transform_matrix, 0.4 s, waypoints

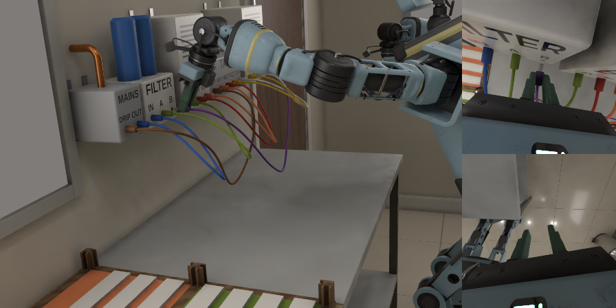R 368 -342 230, 0 1 -100, 43 -90 -1, 35. L 595 608 346, 44 8 -90, 18 -98 0, 14. Base. Camera -288 1697 613, 54 -79 -28, -83 -55 -7
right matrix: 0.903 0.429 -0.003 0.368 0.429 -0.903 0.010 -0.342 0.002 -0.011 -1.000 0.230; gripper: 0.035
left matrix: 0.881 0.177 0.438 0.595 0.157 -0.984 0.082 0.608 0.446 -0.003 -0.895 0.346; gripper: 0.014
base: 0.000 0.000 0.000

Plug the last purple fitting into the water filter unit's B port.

right matrix: 0.903 0.429 -0.003 0.368 0.429 -0.903 0.011 -0.341 0.002 -0.011 -1.000 0.230
left matrix: 0.880 0.177 0.440 0.607 0.156 -0.984 0.085 0.610 0.448 -0.006 -0.894 0.346; gripper: 0.000
